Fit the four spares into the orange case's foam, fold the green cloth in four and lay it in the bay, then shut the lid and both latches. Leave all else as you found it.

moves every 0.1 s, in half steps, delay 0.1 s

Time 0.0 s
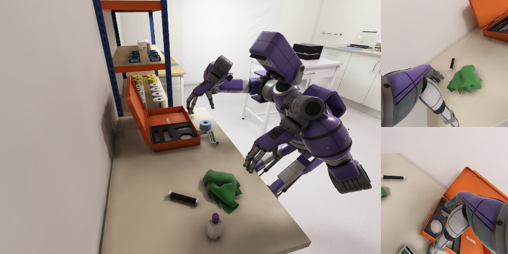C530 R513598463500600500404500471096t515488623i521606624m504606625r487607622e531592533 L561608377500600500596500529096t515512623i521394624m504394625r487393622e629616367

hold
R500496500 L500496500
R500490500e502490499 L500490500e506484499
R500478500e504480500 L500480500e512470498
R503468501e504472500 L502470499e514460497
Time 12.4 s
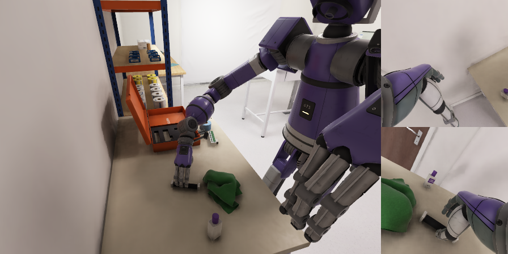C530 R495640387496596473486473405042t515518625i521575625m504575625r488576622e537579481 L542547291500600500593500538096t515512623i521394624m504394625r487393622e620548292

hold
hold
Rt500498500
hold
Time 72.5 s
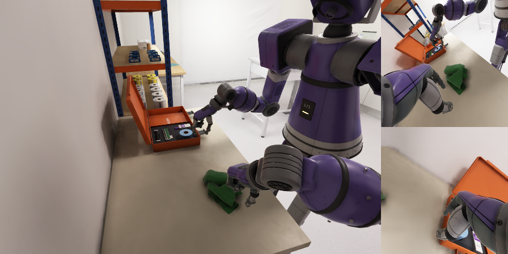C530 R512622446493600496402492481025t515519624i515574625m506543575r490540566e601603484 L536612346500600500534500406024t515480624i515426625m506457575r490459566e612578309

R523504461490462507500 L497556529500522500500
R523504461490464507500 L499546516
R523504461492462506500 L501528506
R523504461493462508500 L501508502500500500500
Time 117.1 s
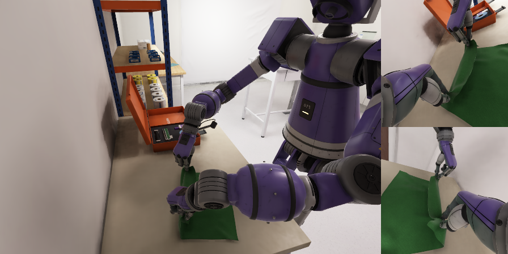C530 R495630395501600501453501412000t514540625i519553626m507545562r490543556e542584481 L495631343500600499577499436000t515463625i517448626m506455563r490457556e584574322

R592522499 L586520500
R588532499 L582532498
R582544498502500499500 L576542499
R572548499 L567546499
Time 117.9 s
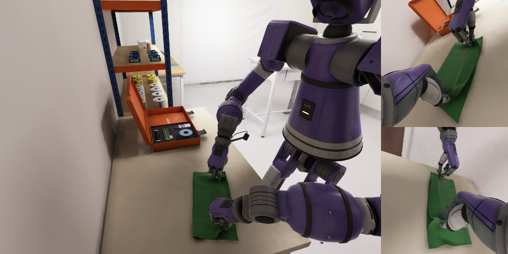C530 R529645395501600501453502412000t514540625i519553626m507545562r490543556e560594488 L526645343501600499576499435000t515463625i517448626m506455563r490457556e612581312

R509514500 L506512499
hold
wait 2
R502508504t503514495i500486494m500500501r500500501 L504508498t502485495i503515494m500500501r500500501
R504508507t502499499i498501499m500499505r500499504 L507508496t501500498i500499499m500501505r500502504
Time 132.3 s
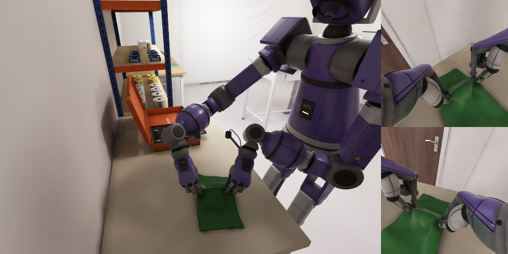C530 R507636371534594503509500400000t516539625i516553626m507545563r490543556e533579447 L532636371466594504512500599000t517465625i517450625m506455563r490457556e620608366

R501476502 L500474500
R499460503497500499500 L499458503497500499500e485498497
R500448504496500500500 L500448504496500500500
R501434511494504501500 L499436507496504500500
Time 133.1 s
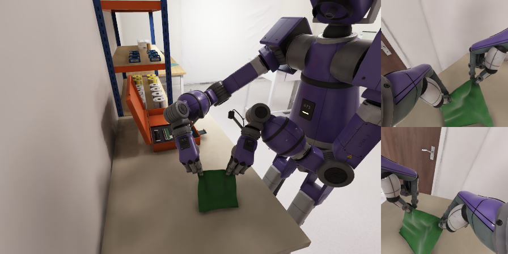C530 R508616376533594496503495400000t516539625i516553626m507545563r490543556e531578459 L532616375465594502518505598000t517465625i517450625m506455563r490457556e614607367

R514462565494530501500 L500462538494530501500
R517472577496534500500 L503470544496536502500
R518478581496536500500 L503474548496538502500
R518480583496538500500 L502480551496538502500
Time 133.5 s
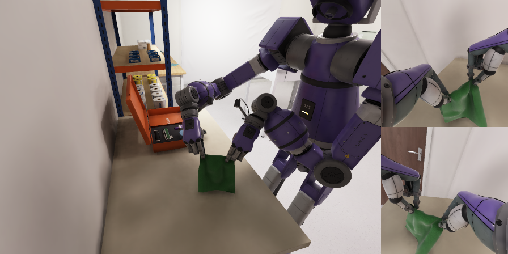C530 R510609388530595487483492402000t517539625i516553626m507545563r490543556e536578479 L533609382465594505536508593000t517465625i517450625m506455563r490457556e611606366

R518482583494538501500 L499480550495538503500
R518482583496538502500 L502482551496540505500e493498486
R520482582496538502500 L502482551497540504500e490496485
R520482582496538500500 L502480551496538502500e486496491
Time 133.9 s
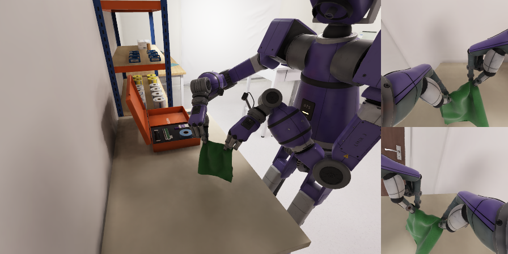C530 R514604407522594475454488412000t517539625i516553626m507545563r490543556e547574502 L533604394466593512563513577000t517465625i517450625m506455563r490457556e610606364

R518482583494538501500e557410597 L500478552496538502500e487494496
R517484577496534502500 L501482549496536502500e487496496
R516486569496530502500 L501484540496530502500e487496496
R513490550498524501500 L501490531498524501500e489496497
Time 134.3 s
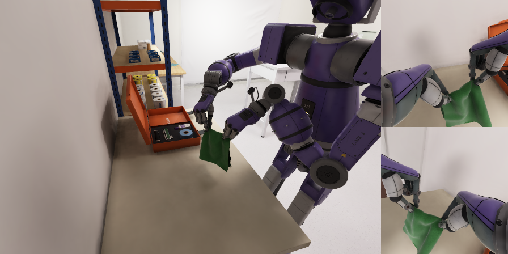C530 R517600423513594467433484427000t517539625i516553626m507545563r490543556e559557522 L533600405469593518580516557000t518465625i517450625m506455563r490457556e607605363

R510492533498518501500e483360516 L500490525499518503500e492496497
R508494525499512498500e472372499 L500492518500514500500
R507496519499506498500 L499496512500510500500
R503496514499506498500 L499496507
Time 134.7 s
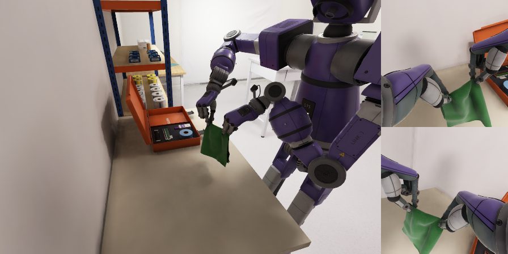C530 R519599429509593465426483435000t517539625i516553626m507545563r490543556e558530527 L533599409470593521586517548000t518465625i517450625m506455563r490457556e605604362

R503502510 L502502504500502500500
hold
hold
hold
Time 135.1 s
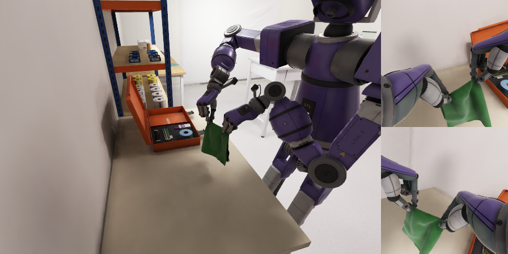C530 R519598431508593464424483437000t517539625i516553626m507545563r490543556e558525527 L533598410470593521587517545000t518465625i517450625m506455563r490457556e605603362

hold
hold
hold
hold
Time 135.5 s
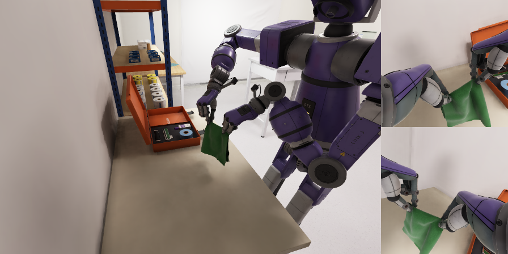C530 R519598431508593464424483437000t517539625i516553626m507545563r490543556e558525527 L533598410470593521587517545000t518465625i517450625m506455563r490457556e605603362

hold
hold
B500497499
B500493497
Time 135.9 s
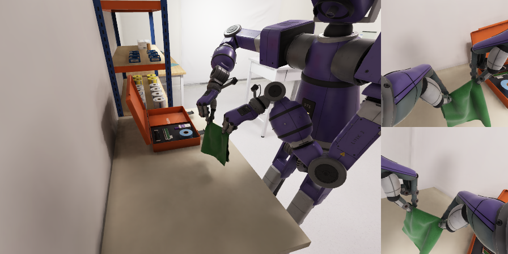C530 R519598431508593465424483437000t517539625i516553626m507545563r490543556e558525527 L533598410470593521587517545000t518465625i517450625m506455563r490457556e605603362

B500489495
B500486493
B500483491
B501480490
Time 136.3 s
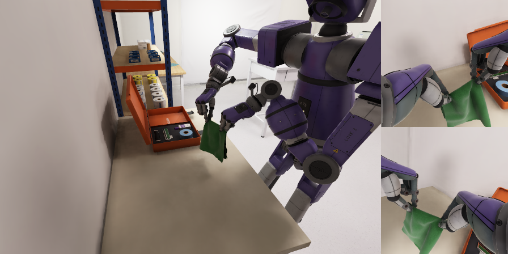C530 R518598437508593464423483439000t517539625i516553626m507545563r490543556e558525531 L531598416471593522588517544000t518465625i517450625m506455563r490457556e603603366

B501476489
B501473487
B500470485
B500469485
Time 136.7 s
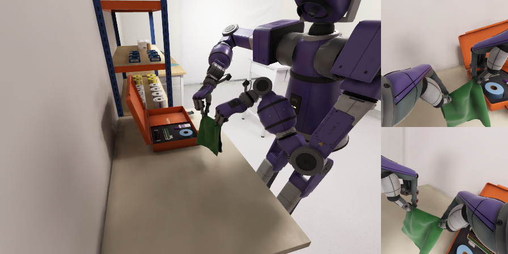C530 R515598448507593464421483441000t517539625i516553626m507545563r490543556e558525541 L528598426471593523589517541000t518465625i517450625m506455563r490457556e597603375

B500466484
B500464483
B501462481
B501462481
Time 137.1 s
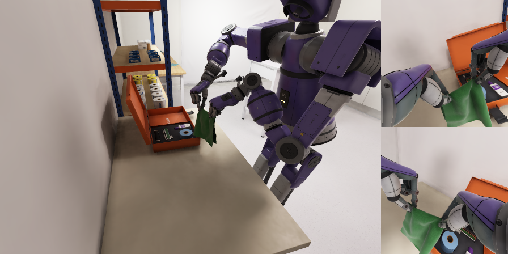C530 R511598468505593464418483445000t517539625i516553626m507545563r490543556e558525557 L523598446473593524591517537000t518465625i517450625m506455563r490457556e590603389

B500460480
B500460481
B500460480
B501460480
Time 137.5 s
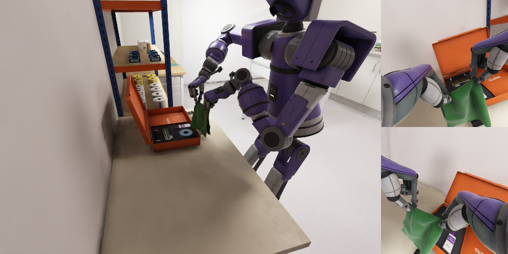C530 R508598487503593464415483449000t517539625i516553626m507545563r490543556e560525575 L519598464474593526593517532000t518465625i517450625m506455563r490457556e583603406

B501460481
B501460481
B500461481
B500463482
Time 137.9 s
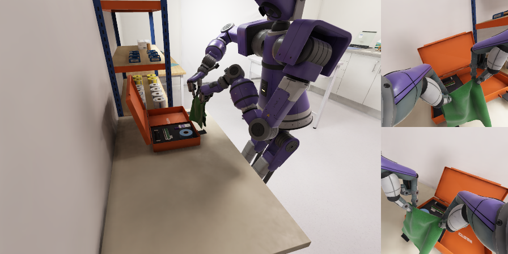C530 R506598511501593463412483455000t517539625i516553626m507545563r490543556e563525594 L515598487476593527595517526000t518465625i517450625m506455563r490457556e576603423

B500463482
B500465483
B500468484
B501471486
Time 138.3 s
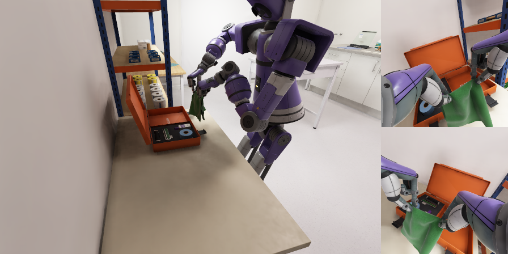C530 R506598530499593463410483459000t517539625i516553626m507545563r490543556e567525610 L514598506477593528596517521000t518465625i517450625m506455563r490457556e571603439

B501474487
B501476489
B500479490
B500482491
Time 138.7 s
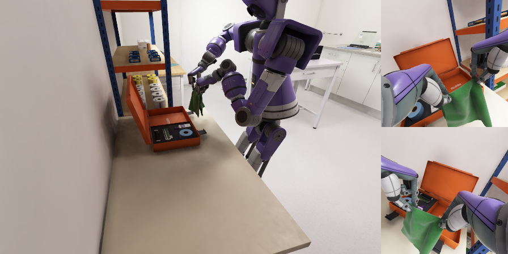C530 R506598544498593464409483463000t517539625i516553626m507545563r490543556e570525622 L513598520478593529597517518000t518465625i517450625m506455563r490457556e567603451

B500486493
B500490495
B500493497
hold
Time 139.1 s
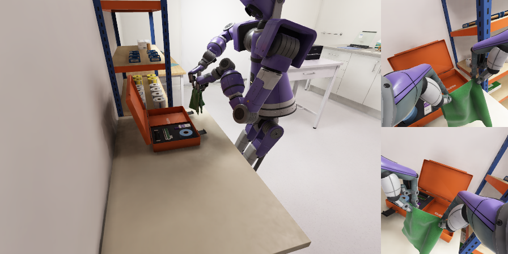C530 R506598551497593464408483464000t517539625i516553626m507545563r490543556e572525629 L513598527479593530597517516000t518465625i517450625m506455563r490457556e566603458

hold
hold
hold
hold
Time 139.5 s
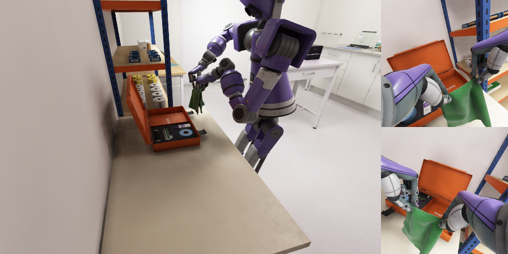C530 R506598552497593464408483464000t517539625i516553626m507545563r490543556e572525630 L513598527479593530597517516000t518465625i517450625m506455563r490457556e566603459

hold
hold
hold
hold
hold
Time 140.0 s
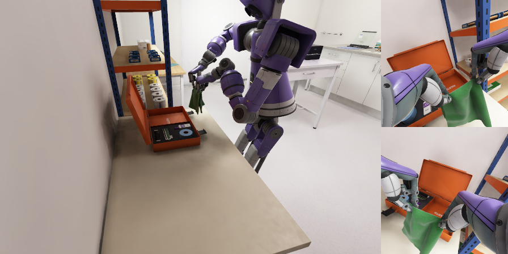C530 R506598552497593464408483465000t517539625i516553626m507545563r490543556e572525630 L513598527479593530597517516000t518465625i517450625m506455563r490457556e566603459

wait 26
R491512496 L494512497
R483526493502502499500 L484526490501500497500
R470544491503502496500 L469542484502500495500
R459550483502500495500 L457550482
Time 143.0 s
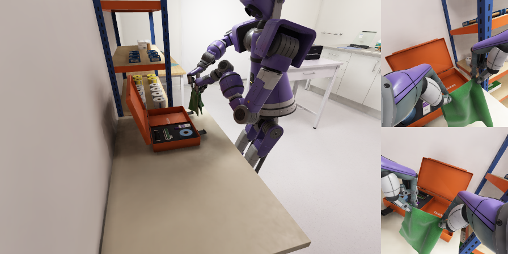C530 R504602551497593464408484465000t517539625i516553626m507545563r490543556e574534630 L510602526480593530597516516000t518465625i517450625m506455563r490457556e566604457

R446550474 L444552480501500497500
R436548477 L437548479
R431546480 L433546479e479490473
R429546481 L429546481
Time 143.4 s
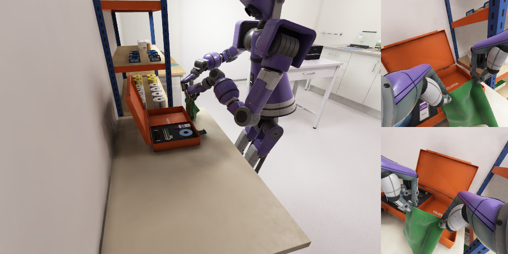C530 R492613546500594465408486464000t517540625i516553626m507545563r490543556e572563623 L499612522482594530598514516000t518465625i517450625m506455563r490457556e566603452

R429546481 L429546481
R429548481 L429546481
R430546482 L429546481
R430544482 L429544481
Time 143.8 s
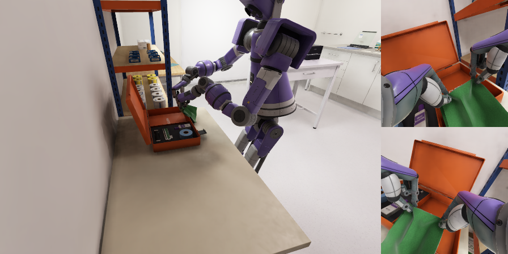C530 R478622542500594465408486464000t517540625i516553626m507545563r490543556e563576612 L484622518482594530598514516000t518465625i517450625m506455563r490457556e561601448

R427542482 L427544482
R428540483 L427540482e464482501
R426540484 L427538482
R426540484 L427538482
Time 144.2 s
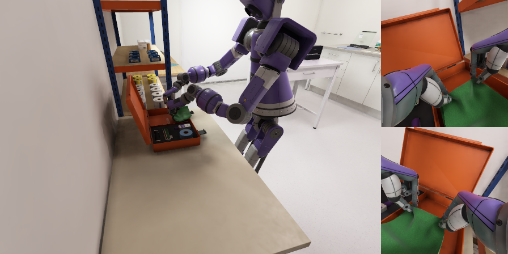C530 R465630538500593465408486464000t517540625i516553626m507545563r490543556e552582601 L471630514482594530598514516000t518465625i517450625m506455563r490457556e555598448

R427538482 L427536482
R431534484 L433534483
R438532485 L440532484
R449528488 L450528486
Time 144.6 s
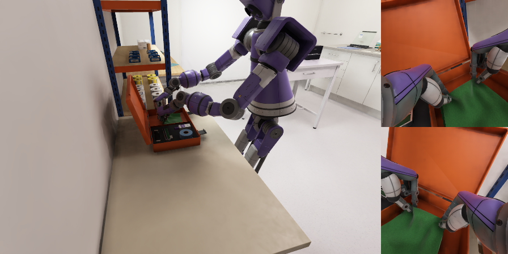C530 R448639534500593464408486464000t517540625i516553626m507545563r490543556e540583587 L454639510482594530598514516000t518465625i517450625m506455563r490457556e547594451

R464522492 L463520490
R477516494 L477514494
L488506499
R496502500
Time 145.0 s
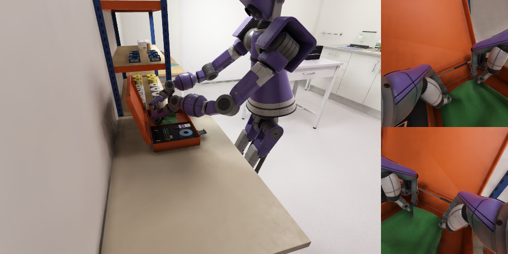C530 R441643532500594465408486464000t517540625i516553626m507545563r490543556e532582577 L448643508482593531598514516000t518465625i517450625m506455563r490457556e542590455

hold
hold
hold
R501502502t499515494i503482493 L500502500t499484495i503515494m500500501r500500501
R503502501t499506497i502492497m500499504r500498504 L503502501t498492497i501505497m500501504r500501504
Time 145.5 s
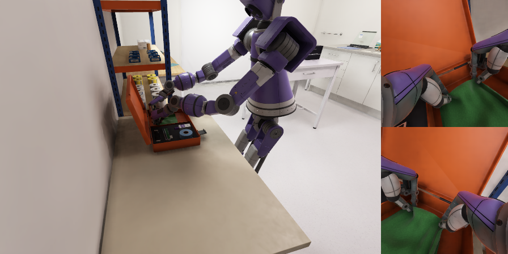C530 R441643532499594465407486465000t517539625i517553626m507545563r490543556e532582576 L447643508482593530598514516000t518465625i517450625m506455563r490457556e542590455

R503502501t498493499i498507499m500499509r500499506 Lt497503499i499490500m500501506r500501505
R504500500t497487500i495515500m500500508r500498508 L504500500t497508500i498485500m500502508r500503507
R505498502t498486500i496515499m500500506 L505496502t498511501i499483500m500500505r500502507
R506492503i498510500r500499504 L507492501t499507501i499490500m500499503r500501505
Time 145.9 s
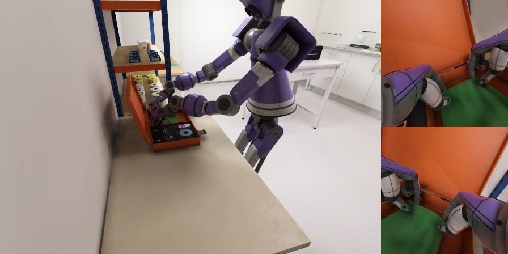C530 R442643533499594465407486465007t516531624i516562626m507544571r490541563e533582577 L448643508482593530598514516007t515469624i516439625m506456570r490460562e543591455

R505484502t499497500i499503499m500500502 L505486502m500500502
R507474501m500500502r500499502 L505476502m500500502
R504456500t500501500i500499500 L505456502i500501500e495494482
R504436503 L505436502m500500502
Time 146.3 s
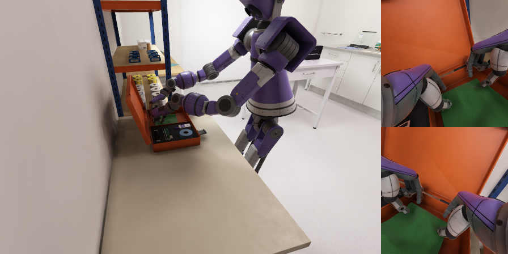C530 R443639533499594465407486465015t514526624i515568625m507544574r490540566e534582580 L449639508482593530598514516016t515474625i515432625m506456573r490460566e543591453

R503420501 L503420501
R503424501 L501424502
R500434500 L498434501
R499454498 L500456500
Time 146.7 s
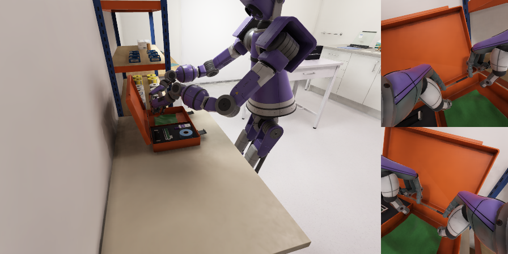C530 R443623533499594465407486465015t515526624i515568625m507544574r490540566e535579587 L450623509481593531598514516015t515474625i515433625m506456575r490460566e542589450

R499478498 L499478498
hold
hold
hold
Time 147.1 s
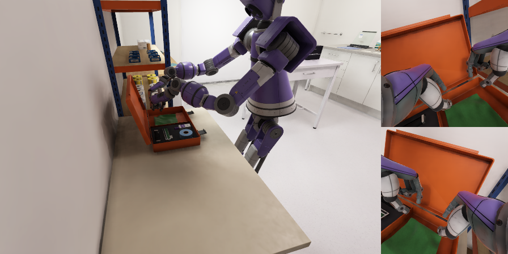C530 R443619533499594465407486465015t515526624i515568625m507544574r490540566e534577588 L450619509482593530598514516015t515474625i515433625m506456575r490460566e540588449

R500498500
R500494500t500496500i500504500 L504500500t501502499i500497500
R504468498500498500500t500493500i500507500 L528500492497504508500t501508499i500492500
R507438496501498502500 L556500482495506516500t500513500i499487500e544528454
R509410491505496504500 L585502473491508525500t500517500i500484500e572540435
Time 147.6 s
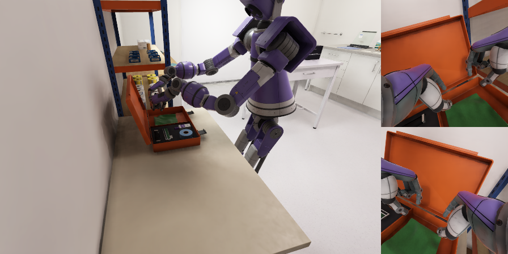C530 R444617533499594465408486464020t515523624i515571625m507544575r490540566e534577589 L452619508480593530598516515019t515477624i515429625m506456575r490460566e542589448

R509396482505496504500 L607502467489510531500t500518500i500482500e593542427
R504390473505494506500 L617502466488510533500t500518500i500482500e608538426
R499394464507492510500 L615500465488510533500t500514501i500486500e611526431
R488396456508492511500 L615502465488510533500t500513499i500489499e614514434
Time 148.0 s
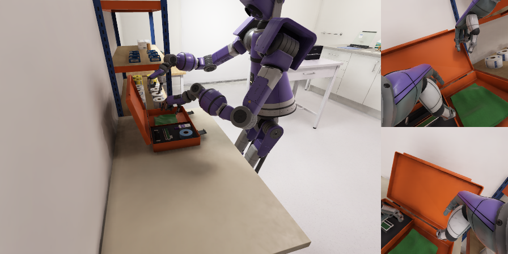C530 R445599531497594467409484462025t515519624i515574625m507544575r490540566e531571592 L468619502465590526594534508047t515495624i515410626m506456575r490460566e560597433

R479404450508492511500 L615504465488510533500t500509498i500493498e618504436
R463406447510490511500 L617504464489510535500e622494441
R451414449510490511500 L617504464487512536500e622482445
R438418451509490513500 L613504466486512534500t500501500e618470450
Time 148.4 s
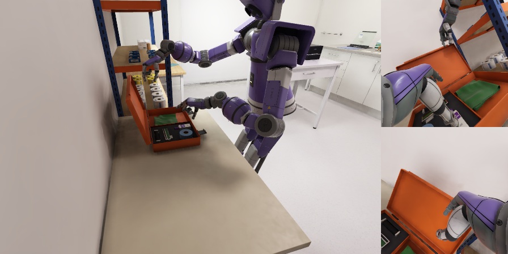C530 R442578522491596473413479456025t515519624i515574625m507544575r490540566e522562586 L492618495446581521583556498069t515511623i515397625m506456575r490460566e584598420

R428426452509490513500 L609504468487510532500e602462453
R421440453512490514500 L583504477492508524500e570466466
R418460455510492515500 L553504486495506516500
R427506464509492513500 L529502491497504511500
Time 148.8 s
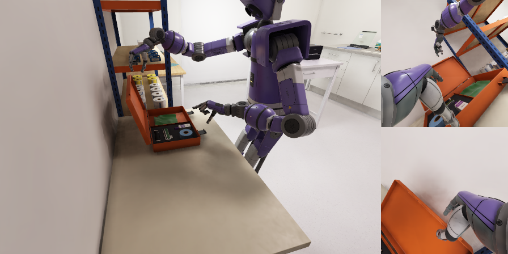C530 R426561511485597479419476447025t515519624i515574625m507544575r490540566e511548570 L515618488429568519566574486071t515513623i515398625m506456575r490460566e604592411

R446564479506496508500 L517504493
R476600492503498505500 L507502496
R502606504
R539576514500500504500
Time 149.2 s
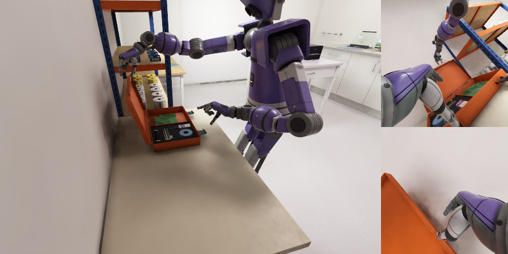C530 R415569505480596483423474442025t515519624i515574625m507544575r490540566e509544557 L520618486426564520562576484070t515512623i515398625m506456575r490460566e607589409

R572534521e534570591
R598502528
R608494529
R611502530499500498500i500496500
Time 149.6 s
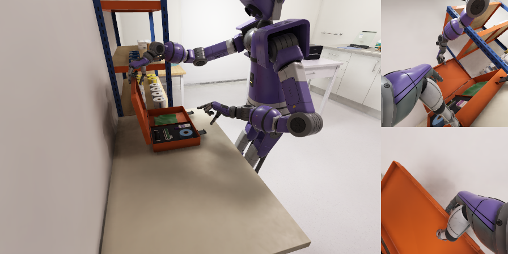C530 R427577509476596483424471442026t515519624i515577625m507544574r490540566e515558572 L520618486426565520562576484070t515512623i515398625m506456575r490460566e607589409

R608510529496500502500i501495500m499500501
R601518529489500510500
R591524527484500517500i500499500
R583532524479498525500
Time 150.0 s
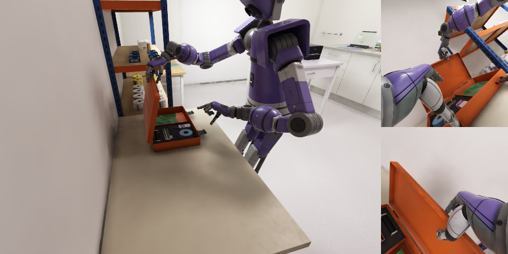C530 R449579514472594480425466443025t515519624i515573625m506544574r490540566e528567590 L520618486426565520562576484070t515512623i515398625m506456575r490460566e607589409

R576538521476498528500
R572544521477500530500i500501500
R571550519477500530500
R566554518477500530500
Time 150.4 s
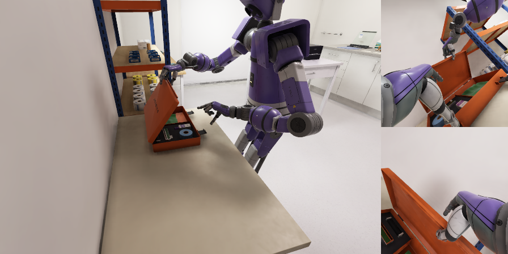C530 R465586519455583466434444450026t515518624i515574625m506544575r490540566e549578602 L520618486426565520562576484070t515512623i515398625m506456575r490460566e607589409

R563560517475500531500
R555560514477500530500t501502501
R552564513480500526500
R549568513484500522500
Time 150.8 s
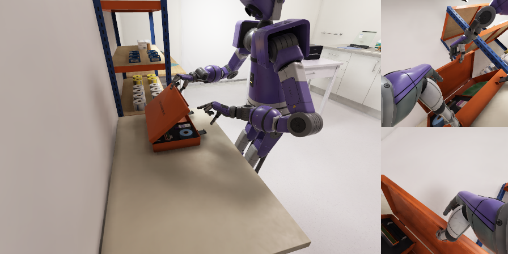C530 R477596522439565454448424461027t514517624i515575626m506544575r490540566e574589603 L520618486426565520562576484070t515512623i515398625m506456575r490460566e607589409

R548570513489500517500t501503500
R542570512490502512500
R539570509495502507500t501504499
R534566509497500504500
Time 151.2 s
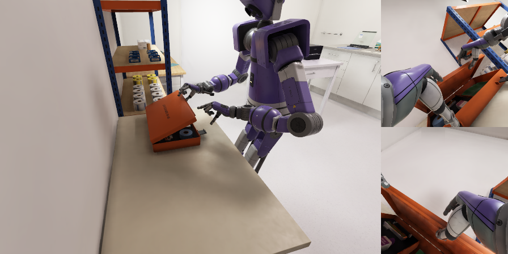C530 R487609524432552448459414469027t515518625i515575626m506544575r490540566e590594597 L520618486426565520562576484070t515512623i515398625m506456575r490460566e607590409

R529558508
R524552508
R523548506
R521538505
